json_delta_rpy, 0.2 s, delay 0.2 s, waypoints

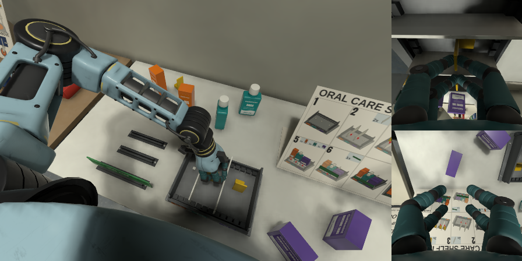R 340 -334 1156, 0 0 -100, 0 100 0, 30, tips 19 -23 131, 19 23 131, -19 23 131, -19 -23 131. L 321 34 934, -6 -37 -93, 100 -2 -5, 0, tips 18 5 129, 19 -8 130, -19 -3 130, -19 6 130. Base. Head 22 57. Camera 115 25 1483, 51 20 -84, 37 -93 0

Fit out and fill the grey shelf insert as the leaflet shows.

{"right": {"position": {"x": 1.6, "y": 0.2, "z": -0.5}, "rotation": {"roll": -0.1, "pitch": 0.2, "yaw": 0.0}, "thumb": {"thumb_x": 0.0, "thumb_y": 0.1, "thumb_z": -0.4}, "index": {"index_x": 0.0, "index_y": 0.0, "index_z": 0.1}, "middle": {"middle_x": 0.0, "middle_y": -0.1, "middle_z": 0.1}, "ring": {"ring_x": 0.0, "ring_y": 0.1, "ring_z": 0.1}}, "left": {"position": {"x": 1.2, "y": -0.2, "z": 3.4}, "rotation": {"roll": -0.1, "pitch": 0.2, "yaw": 0.1}, "thumb": {"thumb_x": 0.0, "thumb_y": -26.1, "thumb_z": -17.9}, "index": {"index_x": 0.0, "index_y": 39.5, "index_z": -32.7}, "middle": {"middle_x": 0.0, "middle_y": 38.4, "middle_z": -34.9}, "ring": {"ring_x": 0.0, "ring_y": -37.8, "ring_z": -32.2}}, "base": {"forward": 0.2, "left": -0.2, "turn_left": 0.0}}
